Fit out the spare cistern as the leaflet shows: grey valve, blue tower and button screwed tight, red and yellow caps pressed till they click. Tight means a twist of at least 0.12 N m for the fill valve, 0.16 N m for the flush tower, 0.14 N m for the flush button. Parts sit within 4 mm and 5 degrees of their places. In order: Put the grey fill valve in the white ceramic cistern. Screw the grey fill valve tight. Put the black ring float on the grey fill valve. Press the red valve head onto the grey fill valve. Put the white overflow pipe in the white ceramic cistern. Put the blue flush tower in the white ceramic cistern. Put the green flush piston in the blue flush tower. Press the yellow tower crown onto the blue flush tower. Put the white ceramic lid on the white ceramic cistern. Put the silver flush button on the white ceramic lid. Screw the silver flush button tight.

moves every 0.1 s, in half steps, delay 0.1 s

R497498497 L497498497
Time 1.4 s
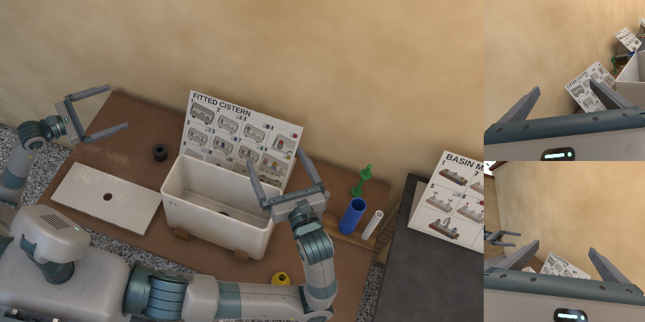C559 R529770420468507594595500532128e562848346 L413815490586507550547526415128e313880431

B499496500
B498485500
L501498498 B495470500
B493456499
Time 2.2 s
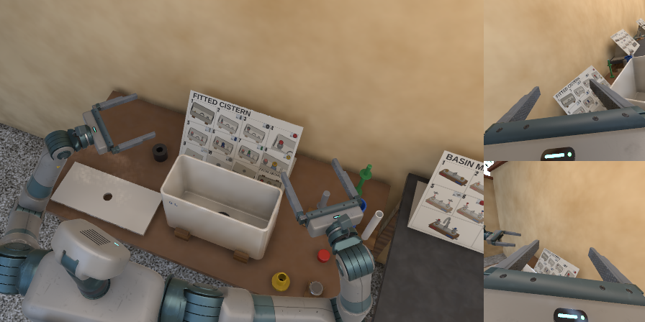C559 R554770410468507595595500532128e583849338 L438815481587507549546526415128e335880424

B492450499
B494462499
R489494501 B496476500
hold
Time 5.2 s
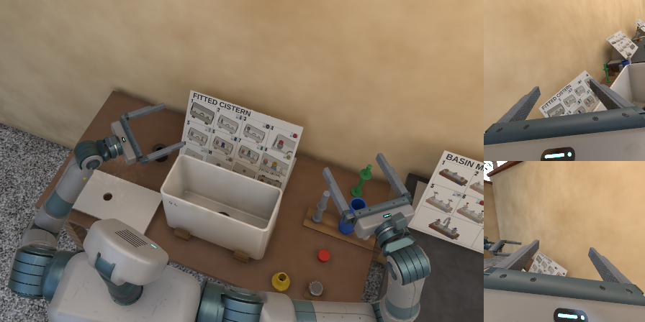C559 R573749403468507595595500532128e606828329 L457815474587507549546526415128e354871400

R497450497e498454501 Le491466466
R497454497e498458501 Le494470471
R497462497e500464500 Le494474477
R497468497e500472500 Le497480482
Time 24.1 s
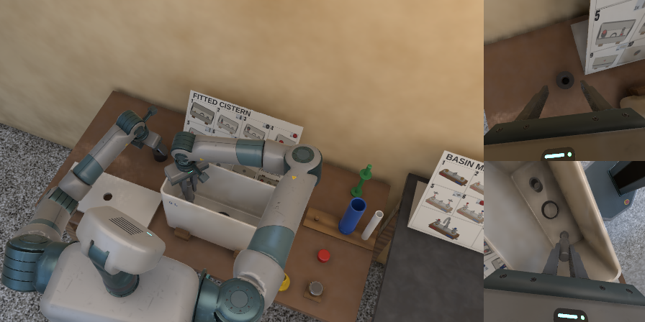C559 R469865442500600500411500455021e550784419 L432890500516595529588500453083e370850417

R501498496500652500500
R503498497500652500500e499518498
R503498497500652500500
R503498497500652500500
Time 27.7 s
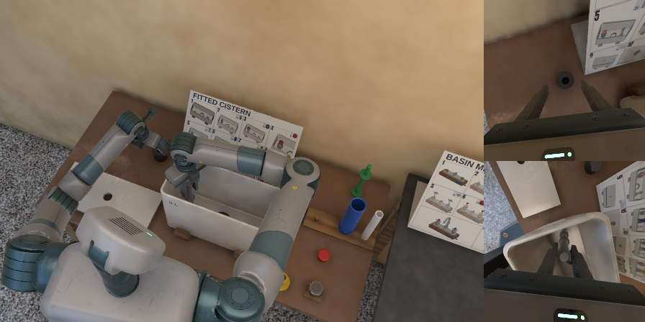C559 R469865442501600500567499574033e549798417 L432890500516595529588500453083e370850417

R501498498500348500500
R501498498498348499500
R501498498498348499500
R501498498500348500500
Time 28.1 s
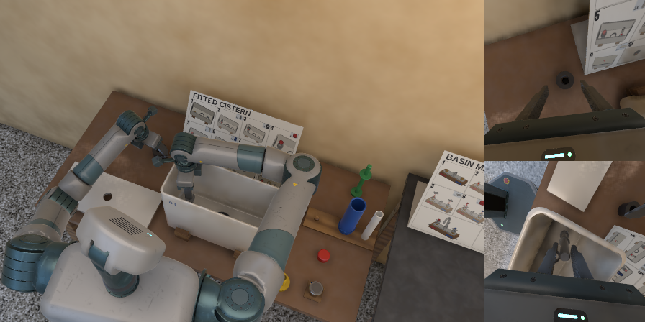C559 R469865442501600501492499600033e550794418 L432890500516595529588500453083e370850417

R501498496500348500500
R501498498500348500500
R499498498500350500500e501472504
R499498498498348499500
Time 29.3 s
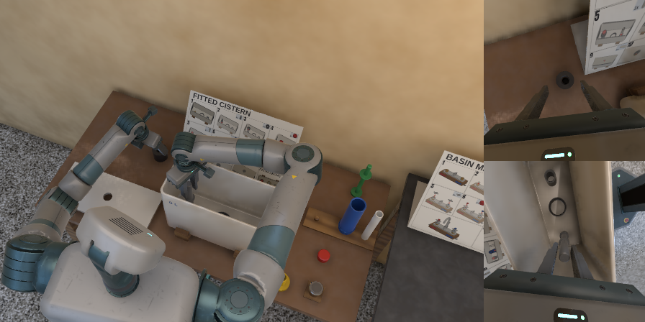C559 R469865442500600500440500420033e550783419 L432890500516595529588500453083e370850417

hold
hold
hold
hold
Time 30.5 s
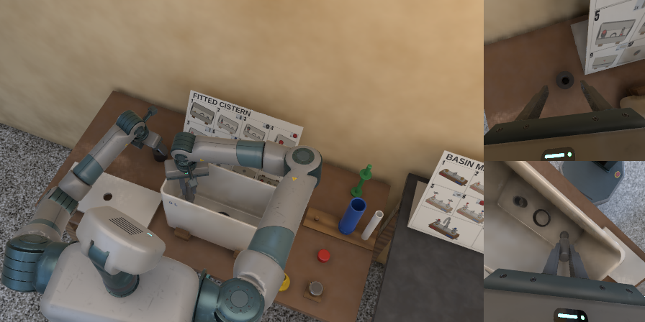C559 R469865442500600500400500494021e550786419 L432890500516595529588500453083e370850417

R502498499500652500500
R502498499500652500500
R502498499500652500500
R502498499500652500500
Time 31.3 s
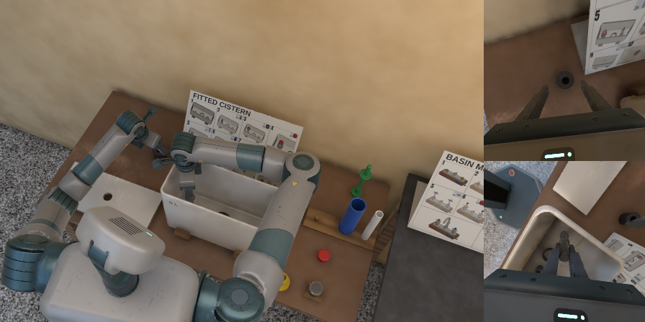C559 R468865442500600500499500600021e550792418 L432890500516595529588500453083e370850417

R503498497500652500500
R503498497500652500500
R503498497500652500500
R503498497501652498500
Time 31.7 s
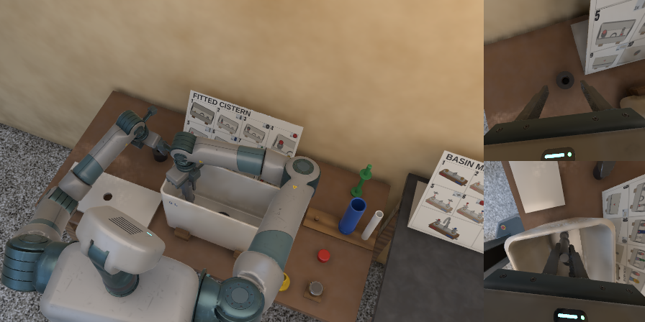C559 R468865442500600500572500569021e549797417 L432890500516595529588500453083e370850417

R503498497500652500500
R501498496501652498500
R501498496500652500500
R501498496500652500500e493528494
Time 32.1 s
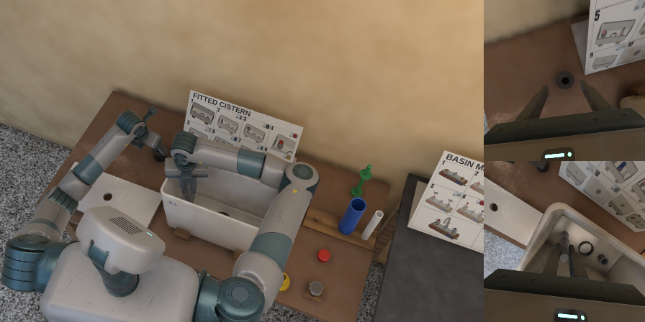C559 R469865442500600500600500495021e549802416 L432890500516595529588500453083e370850417

R501498496500652500500
R501498496500652500500
R501498496500652500500
R501498496500638500500
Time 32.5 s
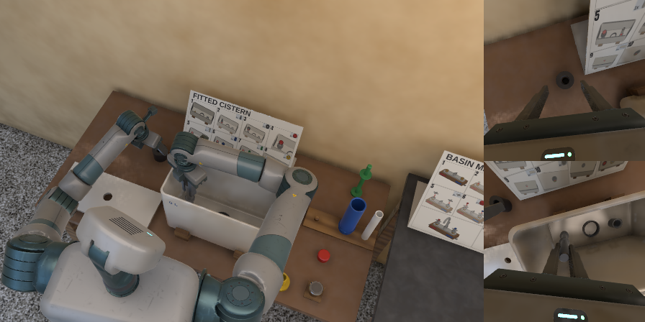C559 R469865442500600500565500424021e548807414 L432890500516595529588500453083e370850417

R501498496500564500500
R501498496500476500512
R501498496500404500500
R501498498500368500500
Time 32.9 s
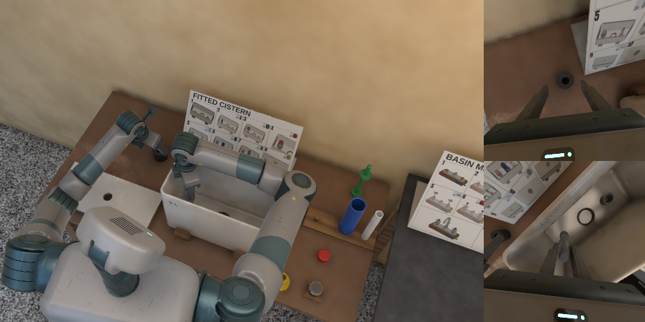C559 R469865442500600500539500408033e548810413 L432890500516595529588500453083e370850417

R501498498500356500500
R501498498500352500500
R501498498500350500500
R501498498500350500500
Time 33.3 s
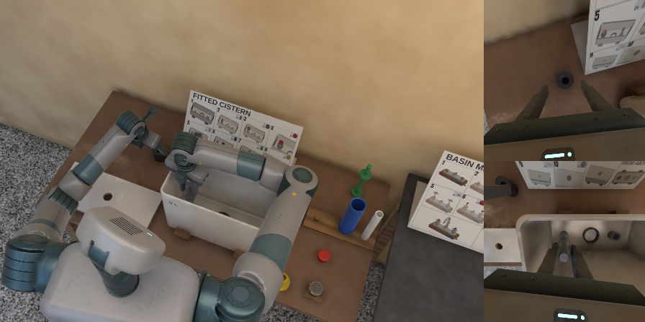C559 R469865442500600500592499460033e549805415 L432890500516595529588500453083e370850417

R501498498500350500500
R501498498500352500500
R501498498500352500500
R501498498500352500500
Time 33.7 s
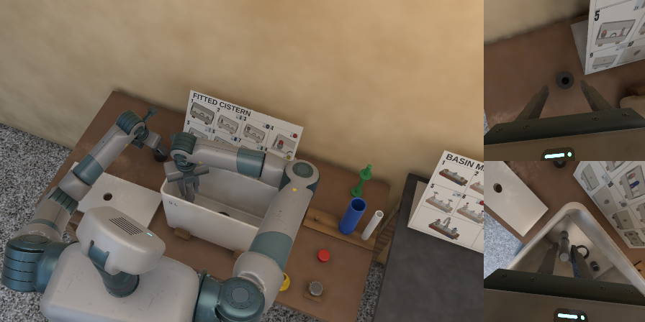C559 R469865442501600500592499538033e549800416 L432890500516595529588500453083e370850417

R501498498500350500500
R501498498500350500500
R501498498500350500500
R501498496498352499500
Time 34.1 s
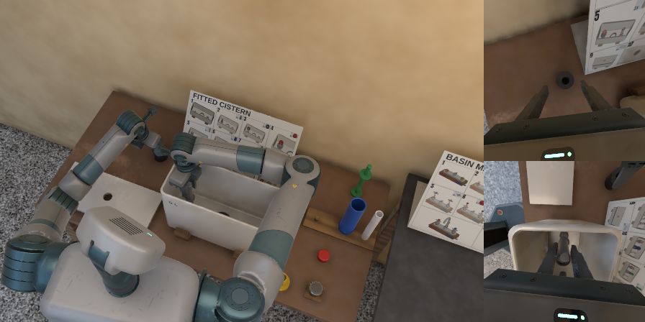C559 R469865442501600501537499593033e549796417 L432890500516595529588500453083e370850417

R501498498498352499500
R501498498500352500500
R501498498500350500500
R501498498500350500500e501472504
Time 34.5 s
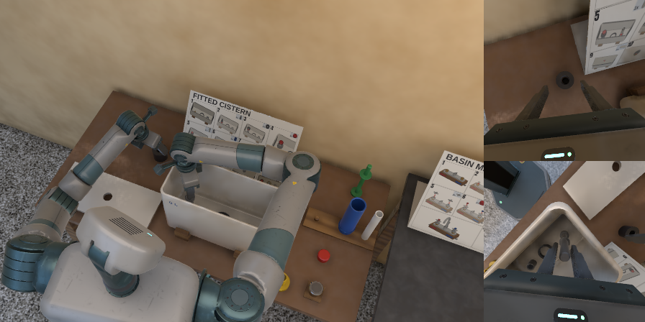C559 R469866442501600501459500591033e549792418 L432890500516595529588500453083e370850417

R501498498500350500500
R501498496498352499500
R501498498498352499500
R501498498498352499500
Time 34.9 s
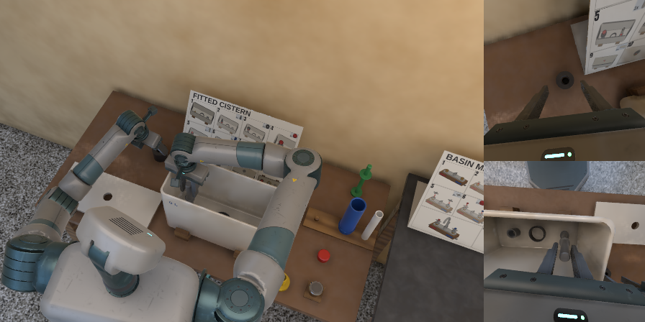C559 R469865442500600501406500534033e550788419 L432890500516595529588500453083e370850417

R499498498500350500500
R499498498500358500500
R501498498500394500500
R501498498500438500500
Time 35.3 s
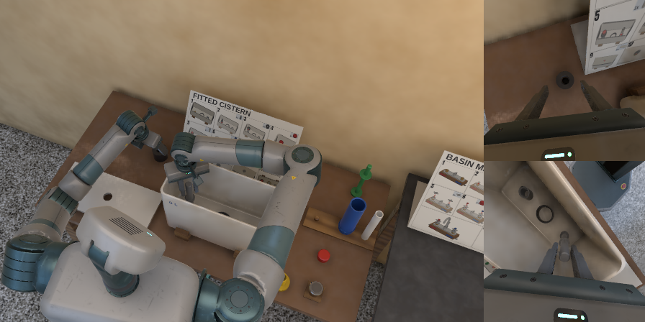C559 R469865442500600500409500458033e549785419 L432890500516595529588500453083e370850417

hold
hold
hold
hold
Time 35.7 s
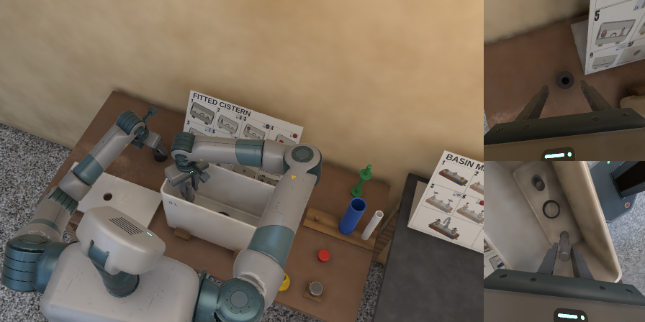C559 R469865442500600500418500442033e549784419 L432890500516595529588500453083e370850417

R501498496500546500484
R501498496500590500500
R501498498500628500500
R501498498500644500500
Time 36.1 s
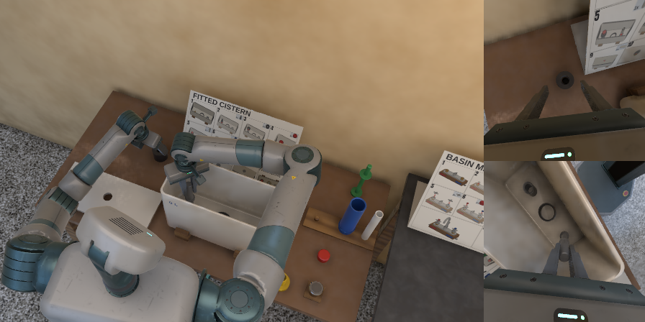C559 R469865442500600500406500465021e549785419 L432890500516595529588500453083e370850417

R501498498500650500500e501514498
R501498498502650501494
R501498498502650501500
R501498498502650501500
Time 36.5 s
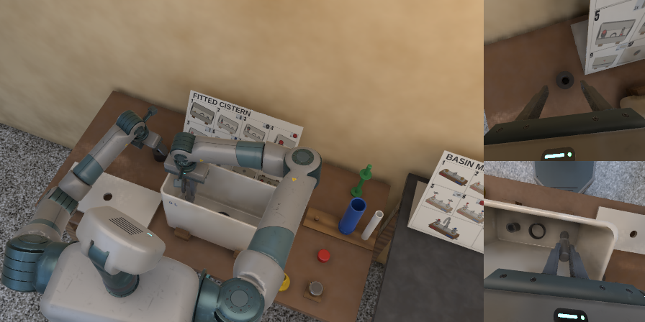C559 R468865442500600500409500542021e549787419 L432890500516595529588500453083e370850417

R502498499500652500500
R502498499500652500500
R502498499500652500500
R503498497501652498500
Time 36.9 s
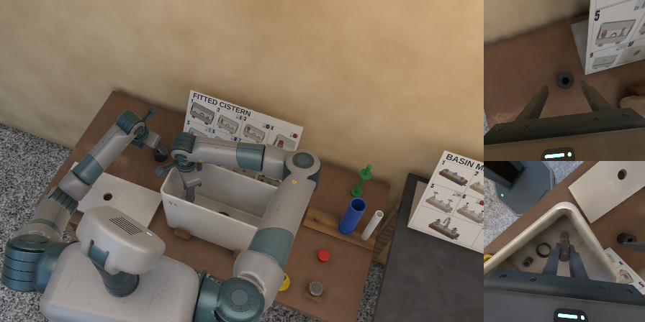C559 R468866442500600500468500595021e550791418 L432890500516595529588500453083e370850417

R503498497501652498500
R503498497501652498500
R503498497501650498500
R503498497500650500500
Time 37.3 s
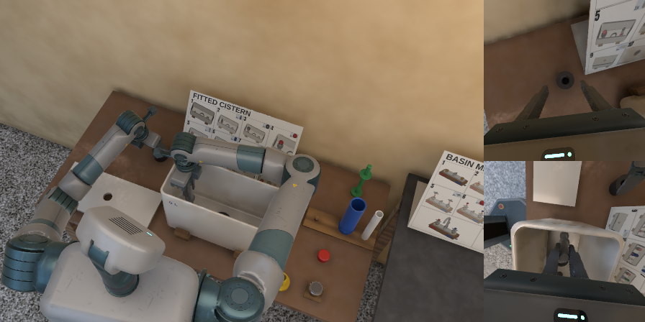C559 R468866442500600500546500589021e550795417 L432890500516595529588500453083e370850417

R503498497500650500500
R501498496500652500500
R501498496500652500500
R501498496500646500500
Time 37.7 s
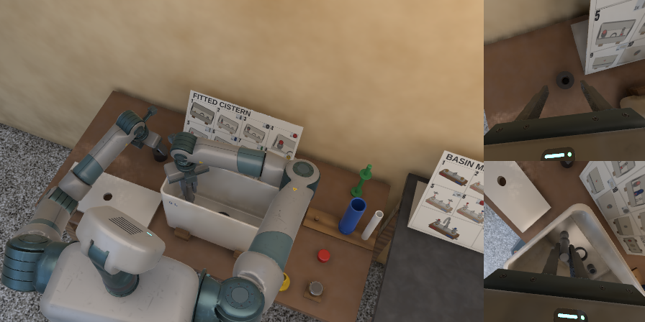C559 R469866442500600500596500529022e549800416 L432890500516595529588500453083e370850417

R501498496501608498500
R502498499500564500500
hold
hold
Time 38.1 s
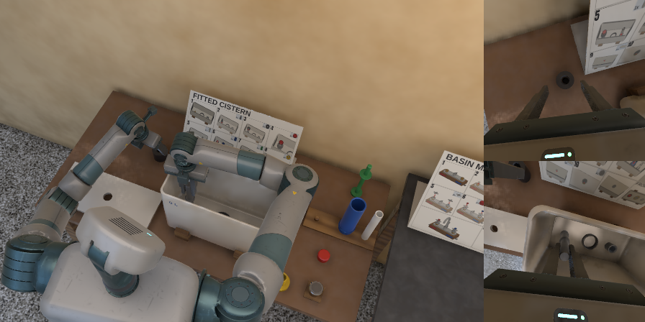C559 R468866442500600500597500474021e549804415 L432890500516595529588500453083e370850417

hold
hold
R502498499501502498512
hold
hold
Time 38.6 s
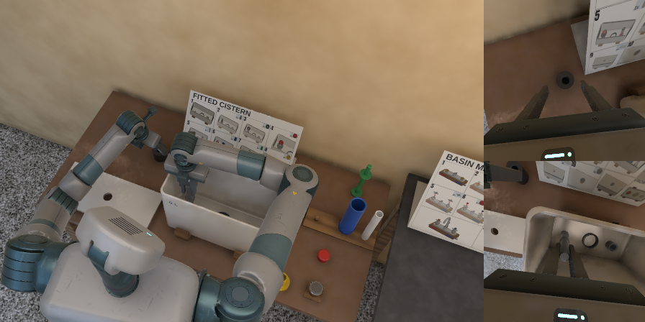C559 R469866442500600500596500472032e549804415 L432890500516595529588500453083e370850417

R499498498500500500500
R499494498 L501500498
R499472498 L505516504
R501442498502500501500 L510536509
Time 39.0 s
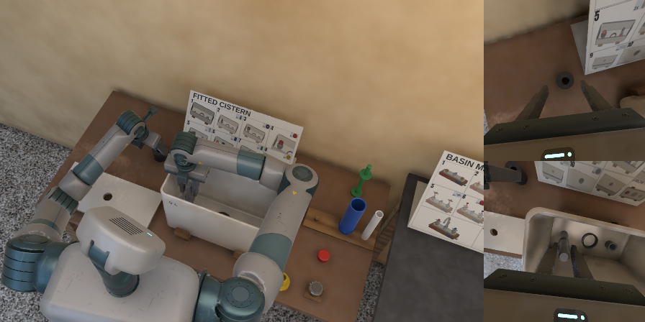C559 R469865442501600500596499471033e549804415 L432890500516595529588500453083e370850417

R502404501510502503500 L514556516
R504376501519506507505 L517564519
R512358503530510511500 L515562519e519498507
R524350505540514513503e555420489 L513550514e509490513
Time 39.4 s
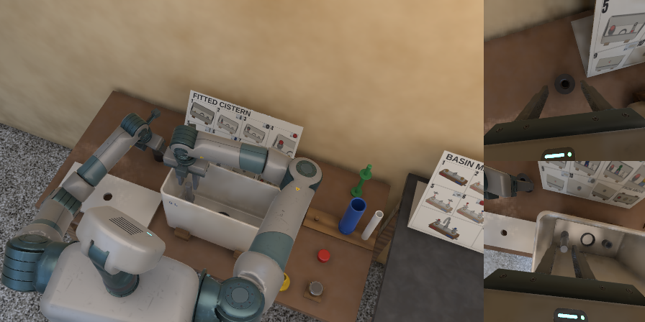C559 R469851443499600506595503470038e550798417 L434899503515595528588500453083e372851417

R541352503546516513500 L505532510e501488513
R560356501546516513504 L503516503502500501460
R583372493537516509500 L500506500502500501460
R605388488524516503503e596432442 L502502499500500500468
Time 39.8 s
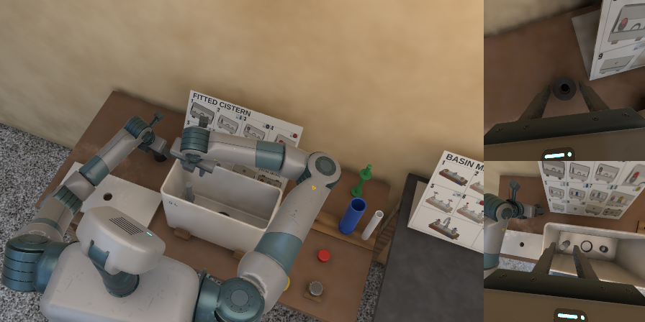C559 R475829443493595529592518465045e560786414 L435904504515595529588500453059e373850418

R624412481513518499500e604420428
R638432477505518495503e610426413
R647454473500518494500e607444404
R654470471498518491504
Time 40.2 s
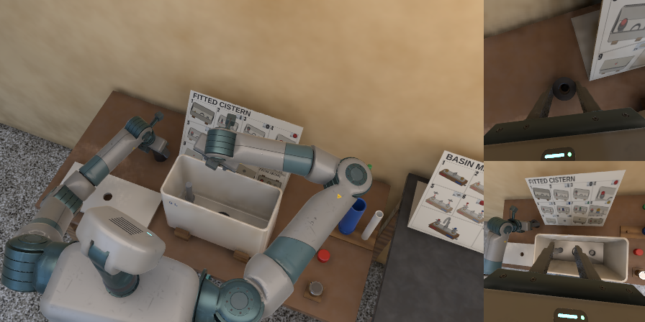C559 R494815441496592538588521458051e576774404 L436904505515595529588500453055e373849419

R656484472498518491500
R656496470498518491503
R655508467498518491500
R654520463496518491503
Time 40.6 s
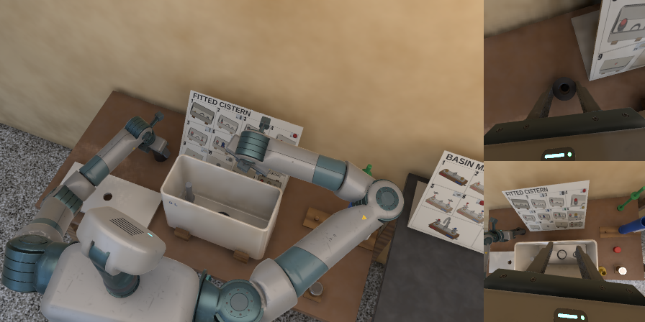C559 R518813437503593537585517450058e592771387 L436904505515595529588500453055e373850419

R649534459496520491500e571518377
R644548456496520491503e563520373
R635564451498520491500
R624578446498518493504
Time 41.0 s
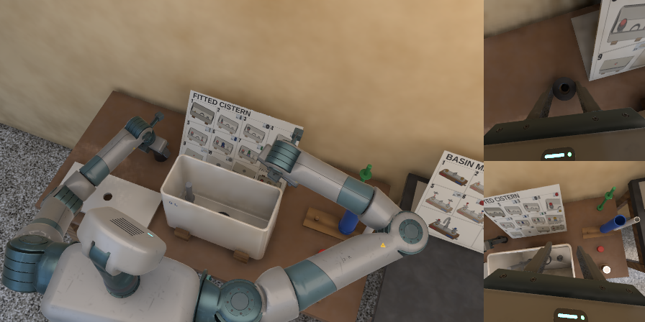C559 R542818432511593535580513441064e604773368 L436904505515595529588500453055e373850419

R610592444498518493500
R596604440497518495500
R580616440499518496500
R567624440499518498500
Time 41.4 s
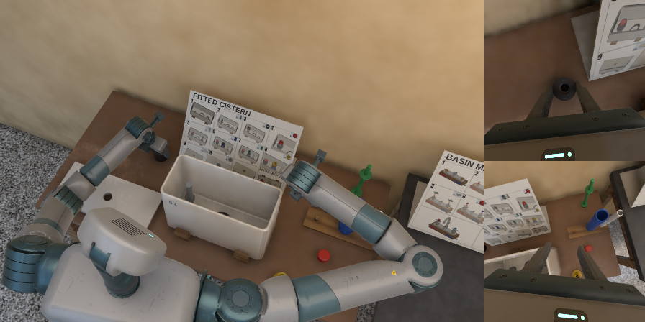C559 R559833423517593533574510433068e611779348 L436904504515595529588500453055e373850419

R554630441499516498500
R544634440498516499503
R538638440500516500500e504522443
R536638440500516500500
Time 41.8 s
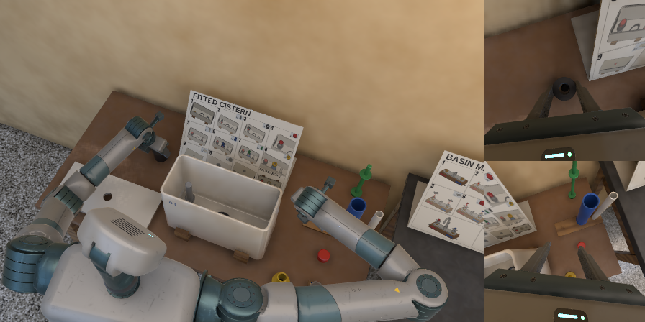C559 R568854415520593530568509427071e613784334 L436904504515595529588500453055e373850419

R534638439500516500500
R535638441498518499500
R538638446495518495500
R540634455493518488500
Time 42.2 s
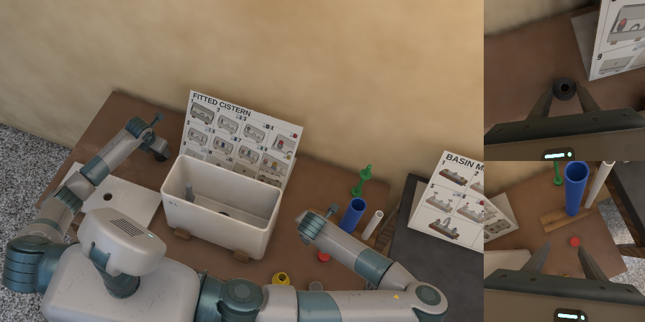C559 R574876406523593528561509421071e613788327 L436904504515595529588500453055e373850419

R537614473492516485500
R530590490492514485500
R520554497
hold
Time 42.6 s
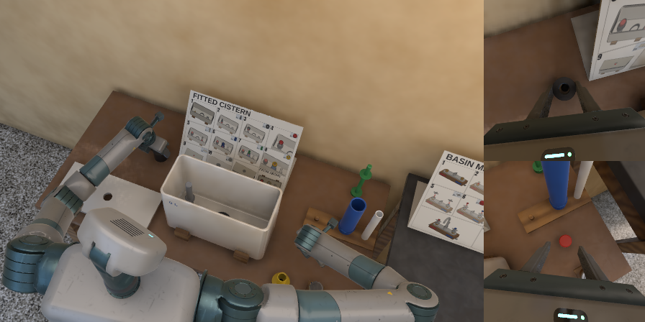C559 R580893402531593521554501416071e612795330 L436904504515595529588500453055e373850419

hold
hold
R498498499
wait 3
L497476495
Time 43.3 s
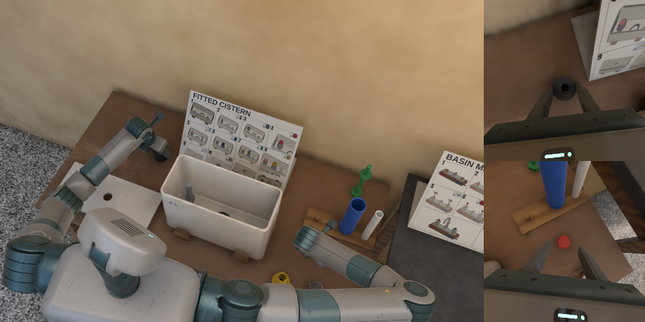C559 R581896402533592520553500415071e611798332 L436904504515595529588500453055e373850419

L497450489
L498416472
L501392452500498500500
L502380436500496500500e462472516
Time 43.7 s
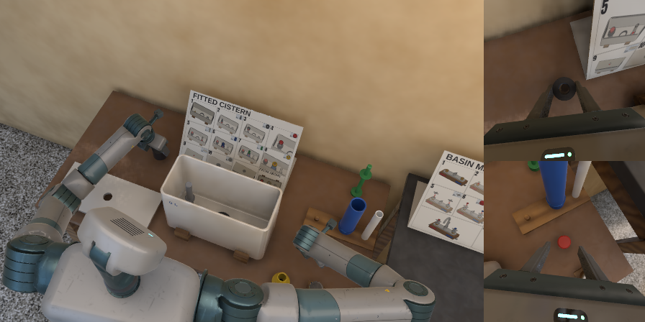C559 R581896402533592520553500415071e611798332 L436897502515595529588500453055e371849419

L501374430e453456526
L500372427500496500500e440432541
L501372423e437412553
L501372423498496499500e437396559
